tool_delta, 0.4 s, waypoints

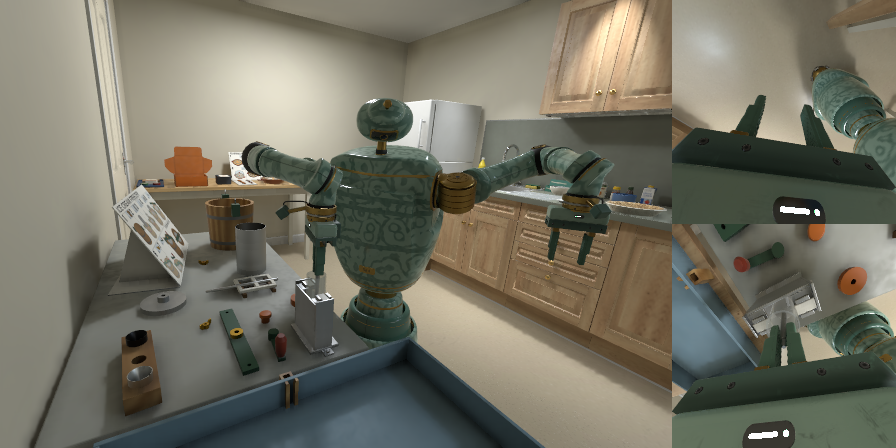R -28 293 676, -1 100 0, -29 0 96, 9. L 576 249 713, 1 100 0, -91 1 42, 50. Base. Camera 1232, 1 26 97, 100 -5 0

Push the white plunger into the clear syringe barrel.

R500500500500500500521 L500500500 B500500500
